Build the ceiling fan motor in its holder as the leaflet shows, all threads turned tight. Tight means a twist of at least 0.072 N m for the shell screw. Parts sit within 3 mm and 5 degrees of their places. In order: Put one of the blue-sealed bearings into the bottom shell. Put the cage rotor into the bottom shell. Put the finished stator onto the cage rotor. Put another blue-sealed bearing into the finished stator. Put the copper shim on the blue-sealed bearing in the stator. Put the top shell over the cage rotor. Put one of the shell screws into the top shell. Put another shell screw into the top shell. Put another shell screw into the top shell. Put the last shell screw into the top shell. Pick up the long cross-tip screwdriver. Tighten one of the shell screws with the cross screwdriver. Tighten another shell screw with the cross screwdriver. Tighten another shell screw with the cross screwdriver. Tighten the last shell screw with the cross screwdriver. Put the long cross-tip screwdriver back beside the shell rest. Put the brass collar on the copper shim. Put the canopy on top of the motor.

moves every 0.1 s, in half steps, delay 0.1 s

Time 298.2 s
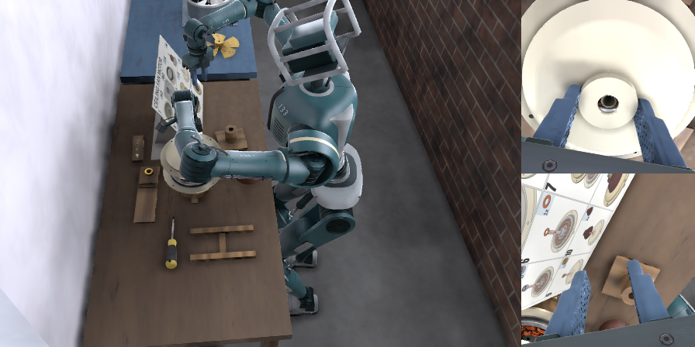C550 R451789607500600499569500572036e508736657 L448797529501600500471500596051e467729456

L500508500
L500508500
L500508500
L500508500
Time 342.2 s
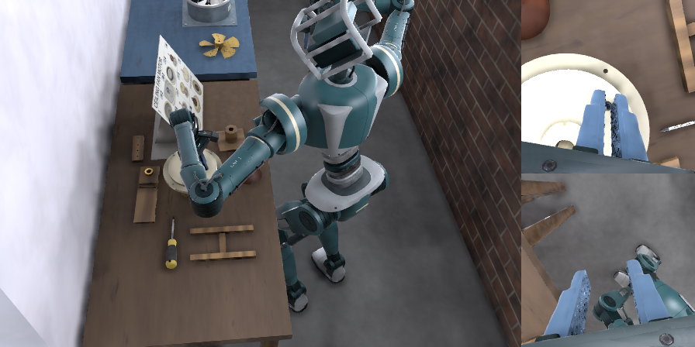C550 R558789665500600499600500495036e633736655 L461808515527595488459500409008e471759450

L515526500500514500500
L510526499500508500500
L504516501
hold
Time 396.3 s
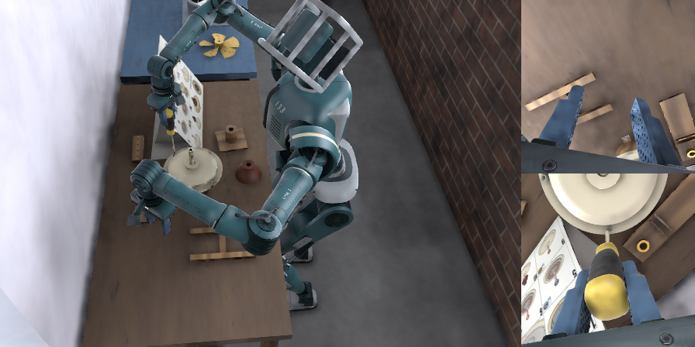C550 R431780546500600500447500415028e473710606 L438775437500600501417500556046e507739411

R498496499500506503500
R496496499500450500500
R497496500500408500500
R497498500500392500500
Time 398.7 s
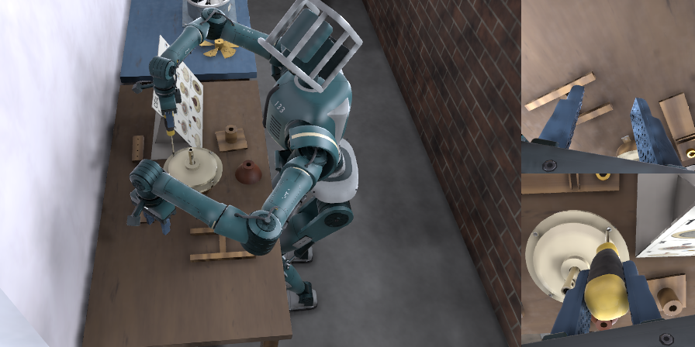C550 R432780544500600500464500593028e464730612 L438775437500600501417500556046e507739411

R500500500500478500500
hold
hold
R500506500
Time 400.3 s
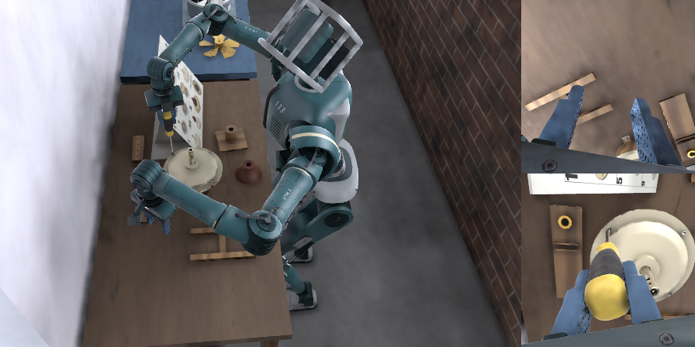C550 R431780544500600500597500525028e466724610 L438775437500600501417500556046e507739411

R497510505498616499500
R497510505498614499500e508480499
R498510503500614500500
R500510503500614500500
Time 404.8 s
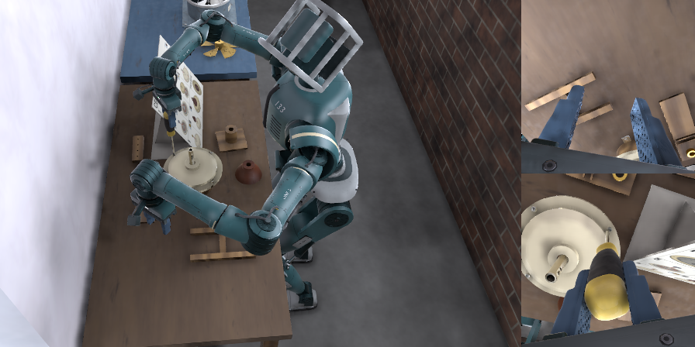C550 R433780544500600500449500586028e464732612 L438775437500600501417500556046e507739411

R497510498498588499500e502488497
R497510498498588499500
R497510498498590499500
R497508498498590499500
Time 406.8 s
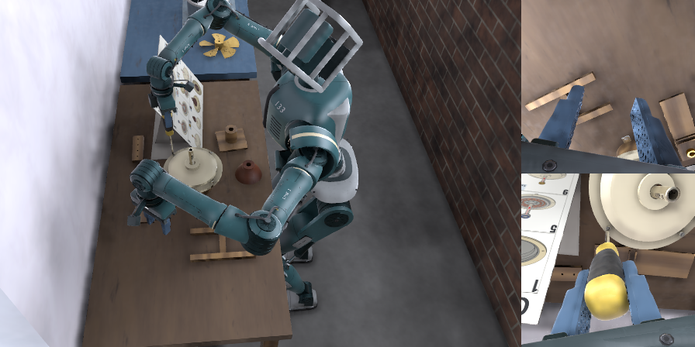C550 R430781545499600500540500408028e469717609 L438775437500600501417500556046e507739411

R503508502500590497500
R503508502500590497500
R503508502500588497500
R504508501500588497500e511478488
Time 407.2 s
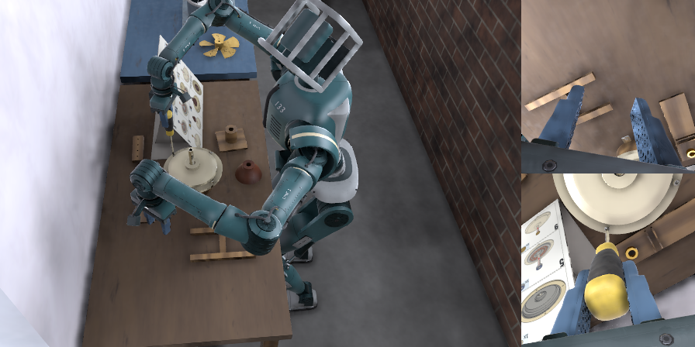C550 R430781545499600500466499406028e470714608 L438775437500600501417500556046e507739411

R504504501501582498500
R503504500501552498500
hold
R500500500500490500500
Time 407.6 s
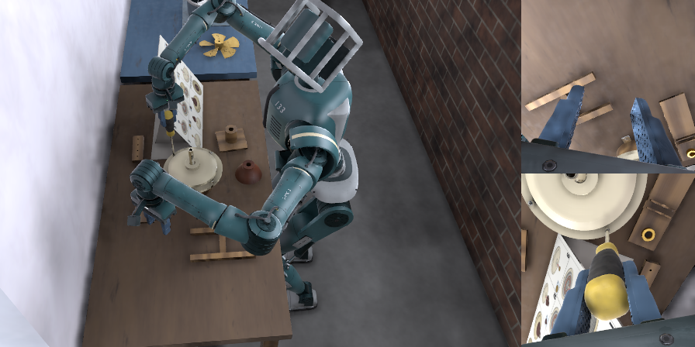C550 R431781545499600500421499438028e472710606 L438775437500600501417500556046e507739411

hold
hold
hold
hold
R500502500500530500500
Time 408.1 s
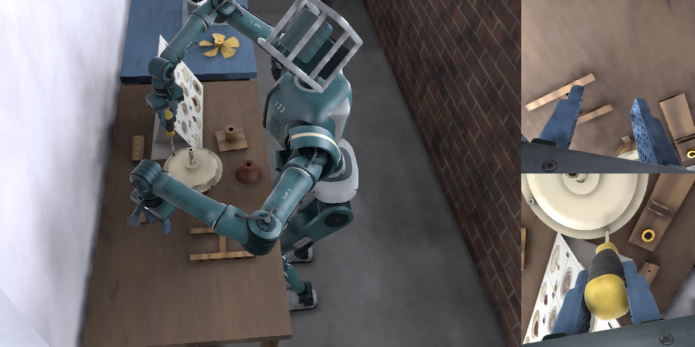C550 R431781545499600500424499435028e472710606 L438776437500600501417500556046e507739411

R501504498498556499500
R501504498500542500500
hold
hold
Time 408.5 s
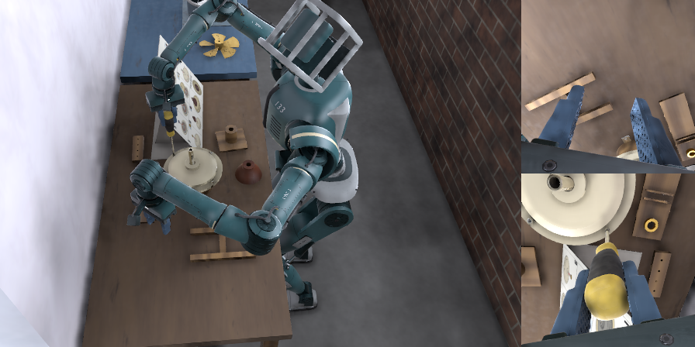C550 R431781545499600500411499455028e473708605 L438775437500600501417500556046e507739411

hold
R500492500498494499500
R500482500498488499500
R500474497500480500500
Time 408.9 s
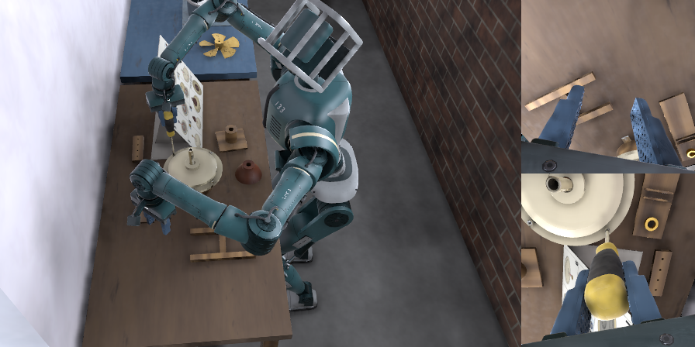C550 R431781545499600501410499457028e473708605 L438776437500600501417500556046e507739411

R499480494500472500500
R500488490500454500500
R498492486500434500500
R498494482502416501500
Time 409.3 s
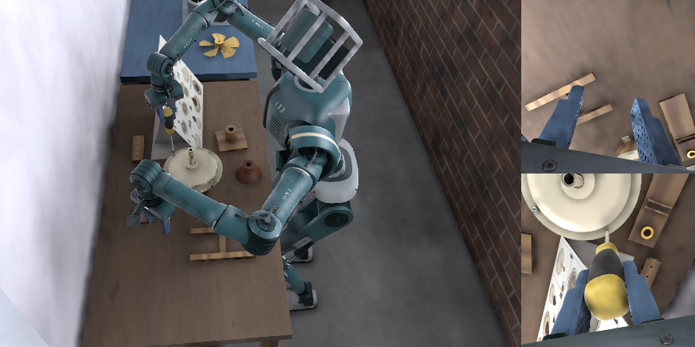C550 R431777544500600500423500436028e473709605 L438776437500600501417500556046e507739411

R497494476500402503500
R497492473500394503500
R496492475502390501500e488518482
R497492473502390501500e490516480
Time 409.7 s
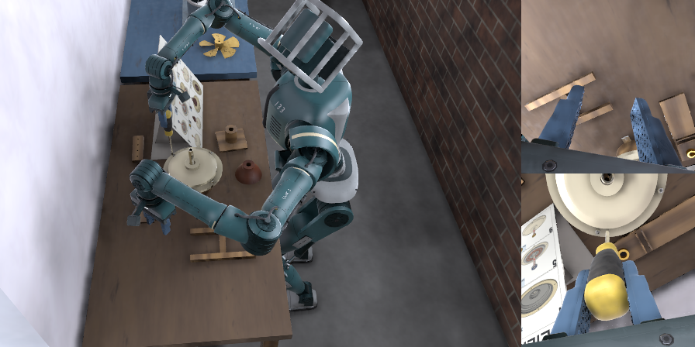C550 R431775540499600500474500403028e470713603 L438776437500600501417500556046e507739411

R497492473500392500500e488518482
R499494474500392500500
R499496474502390501500
R500496476502390501500
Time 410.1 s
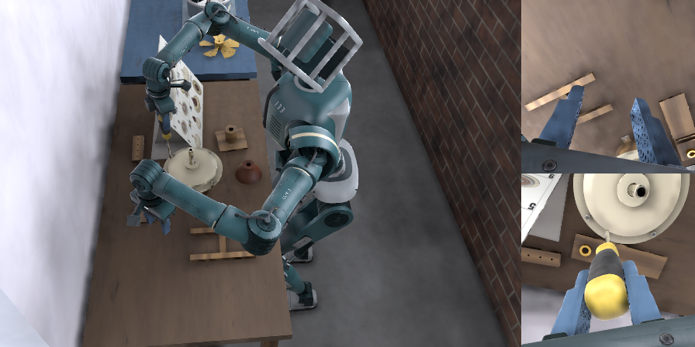C550 R430774533499600500563500422028e467717599 L438775437500600501417500556046e507739411

R501496474502392501500
R503500475499392502500
R504502473499390502500
R505502476502390501500
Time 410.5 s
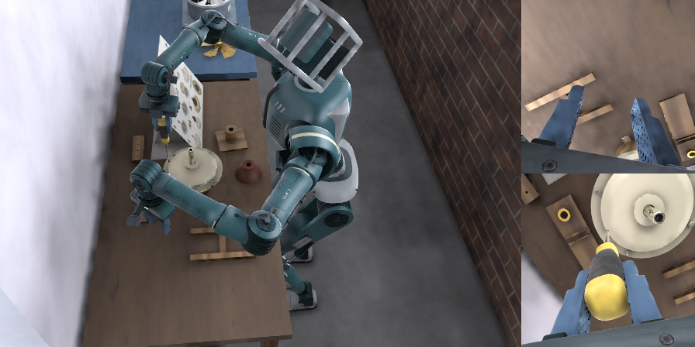C550 R430773528499600500599501484028e465722594 L438776437500600501417500556046e507739411

R507504476502392501500e497510480
R507506476499392502500
R507506476499390502500
R509508474502390501500
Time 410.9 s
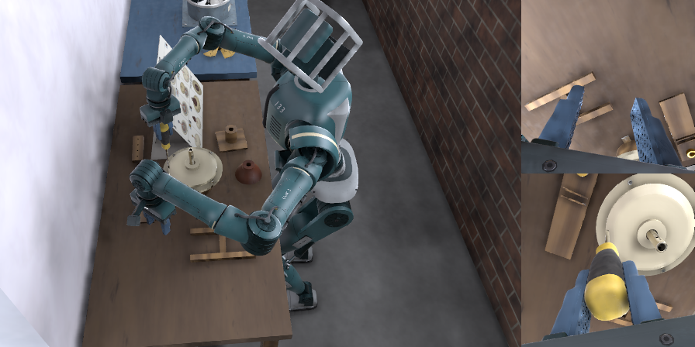C550 R432774522499600499571501570028e464725590 L438775437500600501417500556046e507739411

R509508474502392501500
R507506476502392501500
R506506477499394502500
R508506479500404500500
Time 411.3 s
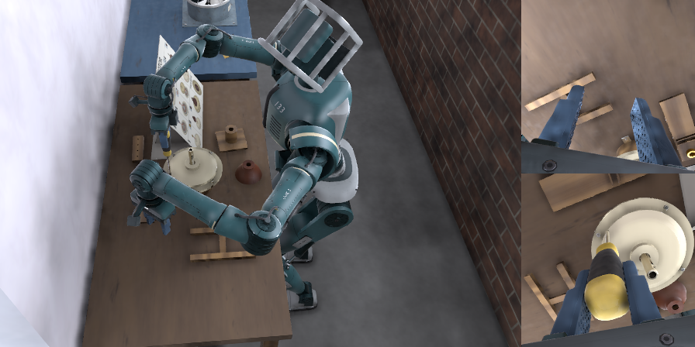C550 R433776517500600499496501600028e463729585 L438776437500600501417500556046e507739411

R507506483502420501500
R506504487500444503500
R503502492499466502500
R500500497500484500500
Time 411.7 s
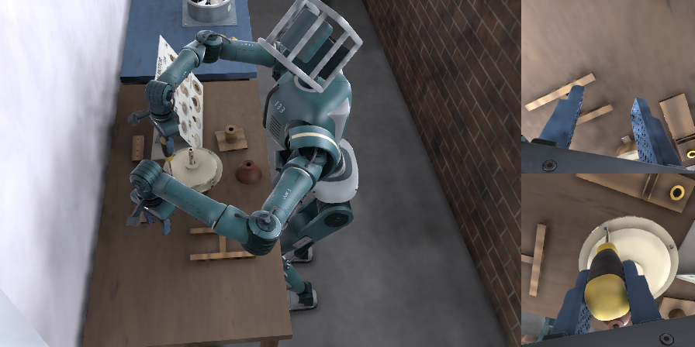C550 R435777513500600499440500580028e463732582 L438776437500600501417500556046e507739411

hold
hold
hold
R503502500
R504506501
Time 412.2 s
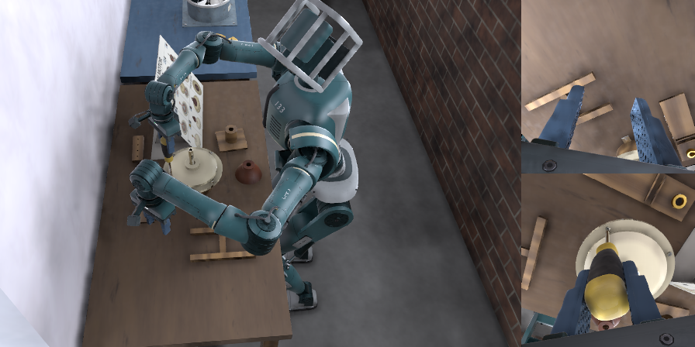C550 R435777512500600499434500575028e463732582 L438776437500600501417500556046e507739411

R502510501
R499510502
R497510500
R497510498
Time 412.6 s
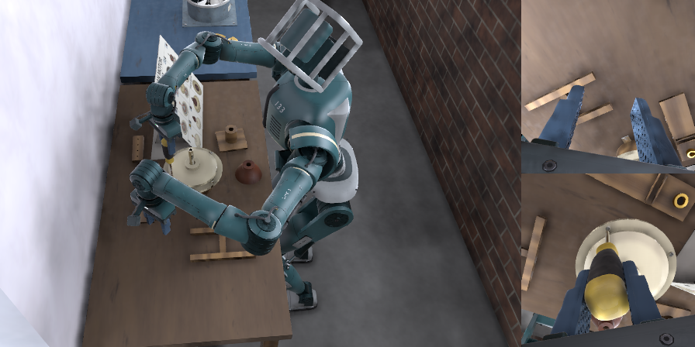C550 R435779512500600499434500575028e463733582 L438776437500600501417500556046e507739411

R497510498
R498510499
R500500500
hold
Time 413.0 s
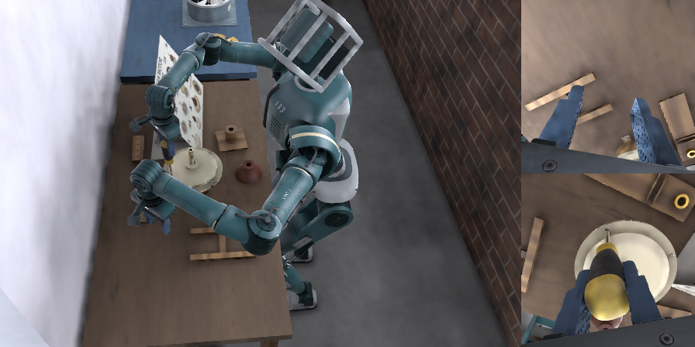C550 R435780512500600500434500575028e462734582 L438775437500600501417500556046e507739411

hold
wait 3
R500504500
R501506498500508500500
R501508498500548497500
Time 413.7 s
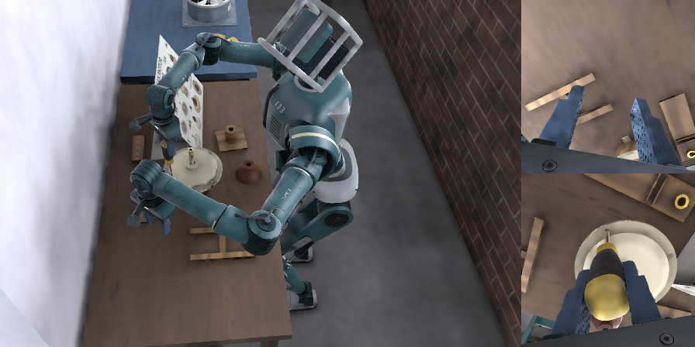C550 R435780512500600500434500575028e462733582 L438775437500600501417500556046e507739411

R502508497500590497500
R502508497500608497500
R501508496500612497500
R501508496500612497500
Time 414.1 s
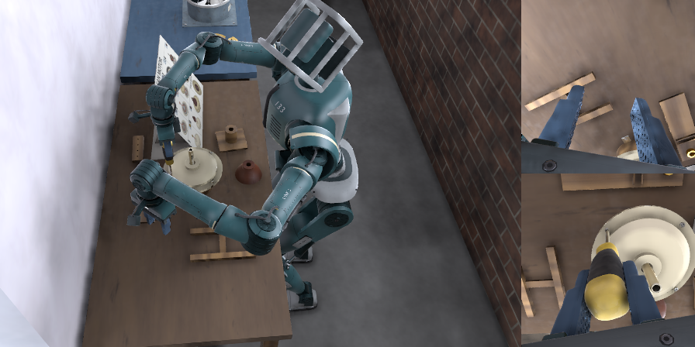C550 R435780512500600500484500599028e463732581 L438775437500600501417500556046e507739411

R501508496500612497500
R501508496501614498500
R499508494501614498500
R498508496500612497500
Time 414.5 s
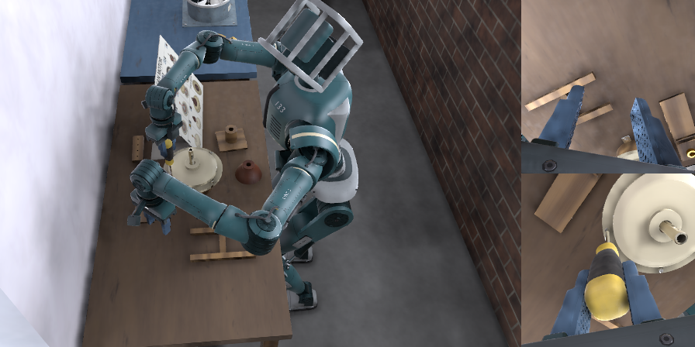C550 R435780511500600500564500576028e463731580 L438775437500600501417500556046e507739411

R500508497500612497500e506486499
R500508497500614497500
R500508497500614497500
R498508499500612497500
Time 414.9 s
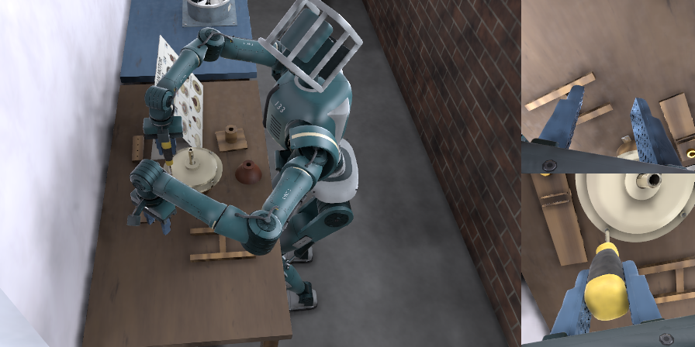C550 R435780511500600500600500501028e465728580 L438775437500600501417500556046e507739411

R498508499500612497500
R498508499500614497500
R498508499500614497500
R499508502500612497500
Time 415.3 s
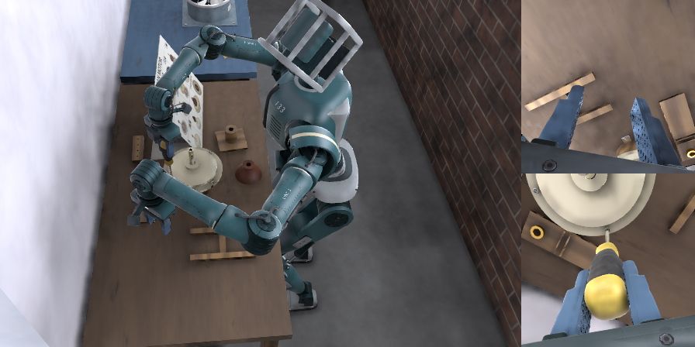C550 R434780511500600500566500425028e466725579 L438775437500600501417500556046e507739411

R499508502500612497500
R502508501500614497500
R502508501501614498500e510480497
R502508501501612498500e511478495
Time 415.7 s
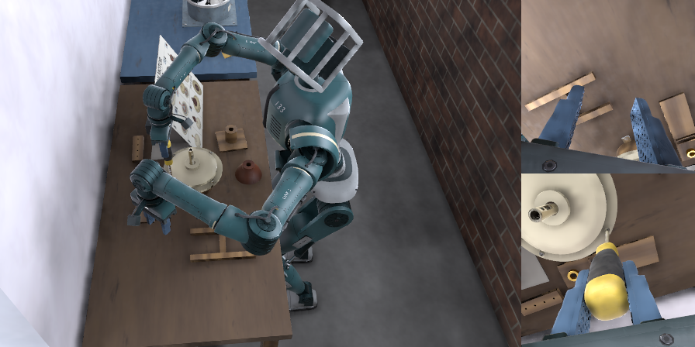C550 R433780512500600500487500401028e467722579 L438775437500600501417500556046e507739411

R503510500501604498500
R503510500500566500500
hold
R500508500498504499500
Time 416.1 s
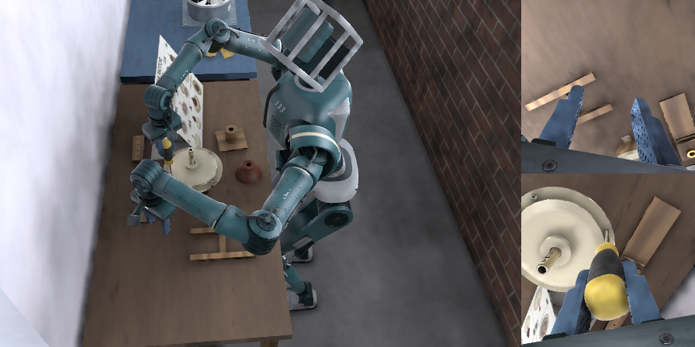C550 R434780512500600500426500433028e469718578 L438775437500600501417500556046e507738411

hold
hold
R501498498500492500500
R501492498500478500500
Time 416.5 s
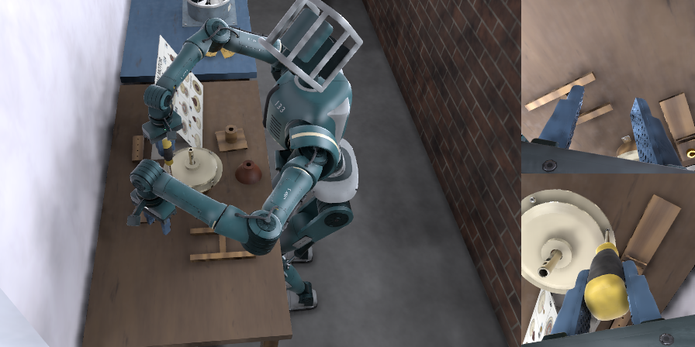C550 R434780512500600500425500434028e469718578 L438775437500600501417500556046e507739411

R500490497500442500500
R498494499500408500500
R500500497500394500500
R501500496500390500500
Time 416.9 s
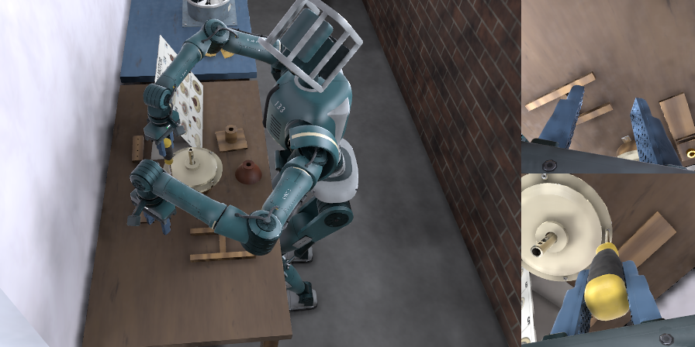C550 R434779512500600500450500414028e468720578 L438775437500600501417500556046e507739411

R501500496499390502500
R501500496499390502500
R501500498499390502500
R503500500500390500500
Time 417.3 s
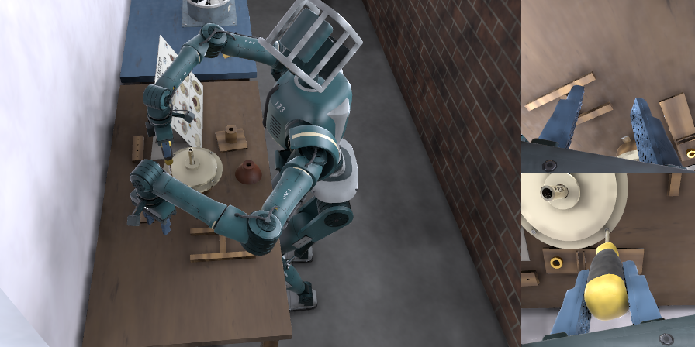C550 R434779511500600500540500409028e466724579 L438775437500600501417500556046e507738411

R503500500500390500500
R504500498499390502500
R503500500499390502500
R503498500499390502500e499504502
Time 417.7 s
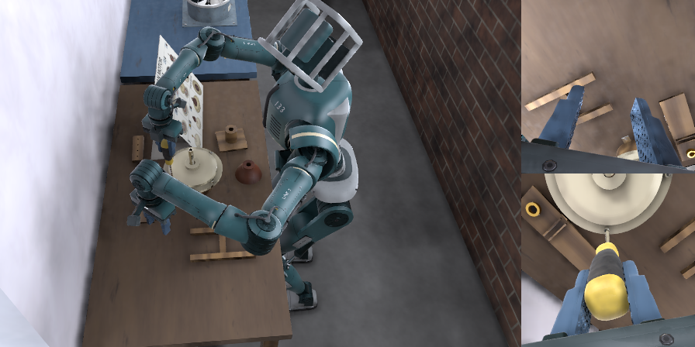C550 R434779511501600500595499469028e465727579 L438776437500600501417500556046e507738411

R503500500500390500500
R503500502500390500500
R503500502499390502500
R500500503499390502500
